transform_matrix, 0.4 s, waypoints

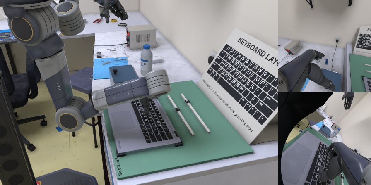R 395 -254 55, 5 17 -98, 25 95 18, 36, tips 15 12 115, 15 84 118, 7 43 71, -10 40 61, -22 40 55. L 451 137 283, 16 -48 -86, -91 -41 6, 96, tips 15 12 123, 21 -106 124, 4 -106 125, -13 -107 122, -28 -104 102. Base. Camera 46 -962 607, 36 77 -53, 90 -43 0
right matrix: -0.966 0.254 0.048 0.395 0.258 0.951 0.172 -0.254 -0.002 0.178 -0.984 0.055; gripper: 0.036; thumb: 0.015 0.012 0.115; index: 0.015 0.084 0.118; middle: 0.007 0.043 0.071; ring: -0.010 0.040 0.061; little: -0.022 0.040 0.055
left matrix: 0.379 -0.911 0.161 0.451 -0.777 -0.408 -0.479 0.137 0.502 0.056 -0.863 0.283; gripper: 0.096; thumb: 0.015 0.012 0.123; index: 0.021 -0.106 0.124; middle: 0.004 -0.106 0.125; ring: -0.013 -0.107 0.122; little: -0.028 -0.104 0.102
base: 0.000 0.000 0.000

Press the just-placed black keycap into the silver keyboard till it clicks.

right matrix: -0.966 0.249 0.068 0.397 0.258 0.933 0.250 -0.241 -0.002 0.259 -0.966 0.050; gripper: 0.047; thumb: 0.015 0.004 0.123; index: 0.015 0.090 0.125; middle: 0.006 0.044 0.073; ring: -0.010 0.039 0.064; little: -0.021 0.038 0.058
left matrix: 0.380 -0.911 0.160 0.451 -0.777 -0.408 -0.479 0.137 0.502 0.057 -0.863 0.283
